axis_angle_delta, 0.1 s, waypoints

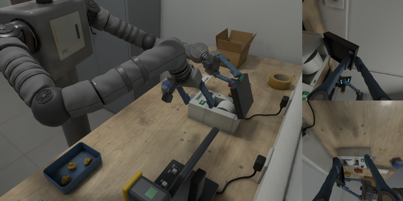R 680 -85 174, 34 41 -85, -93 28 -24, 80. L 796 71 205, 70 -72 -5, 3 -3 100, 17. Camera 733 -728 617, -28 77 -58, 94 33 -1

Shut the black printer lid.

right position: 0.0 0.0 0.0; rotation: 0.07 -0.34 -0.94 0.6
left position: -2.2 0.2 0.9; rotation: 0.68 0.70 -0.22 4.9
